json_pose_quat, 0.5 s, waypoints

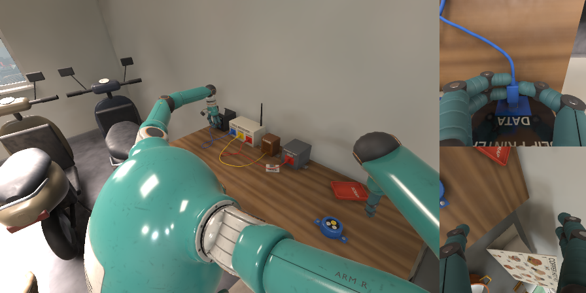R 469 -382 200, 59 -20 -78, 72 -30 62, 126, tips 0 -75 146, 12 74 147, -12 74 147. L 551 538 33, 0 -1 -100, 7 100 -1, 8, tips 0 14 129, 12 -9 130, -12 -13 131. Base. Camera -81 -408 622, 48 69 -55, 78 -61 -8
{"right": {"position": [0.469, -0.382, 0.200], "rotation": [0.264, 0.782, 0.530, 0.196], "gripper": 0.126, "thumb": [0.000, -0.075, 0.146], "index": [0.012, 0.074, 0.147], "middle": [-0.012, 0.074, 0.147]}, "left": {"position": [0.551, 0.538, 0.033], "rotation": [0.002, -0.034, -0.999, 0.006], "gripper": 0.008, "thumb": [0.000, 0.014, 0.129], "index": [0.012, -0.009, 0.130], "middle": [-0.012, -0.013, 0.131]}, "base": [0.000, 0.000, 0.000]}

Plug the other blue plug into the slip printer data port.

{"left": {"position": [0.565, 0.538, 0.033], "rotation": [0.000, -0.034, -0.999, 0.006], "gripper": 0.000, "thumb": [0.000, 0.000, 0.120], "index": [0.012, 0.001, 0.124], "middle": [-0.012, 0.001, 0.123]}}
